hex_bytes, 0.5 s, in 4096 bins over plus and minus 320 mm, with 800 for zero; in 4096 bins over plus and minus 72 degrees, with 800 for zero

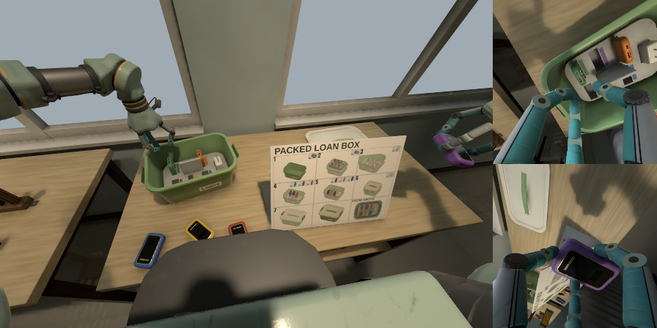R 572 317 353, -26 95 17, -3 17 -99, 61, tips 0 -35 146, 36 21 146, -34 20 146. L -313 407 437, -1 100 0, 93 1 36, 23, tips 0 39 146, 9 -5 147, -9 -5 147. Base. Head -9 49. Camera 1392, 0 75 66, 100 0 0

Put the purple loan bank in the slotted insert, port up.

4FC8BF8B38877257FFAC38008008007F98088008078077FD800800800800800800D5A800800800800800800800800800800800800800800
